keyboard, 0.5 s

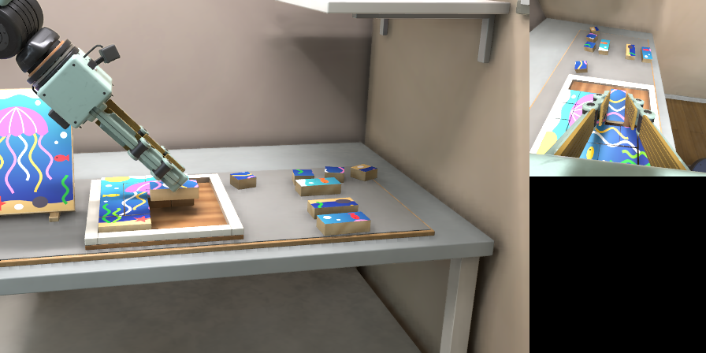R -153 332 1037, 68 72 15, 21 0 -98, 38. Base. Camera 1164, 1 31 95, 100 -2 0

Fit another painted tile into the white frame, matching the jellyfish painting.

> f6 x9
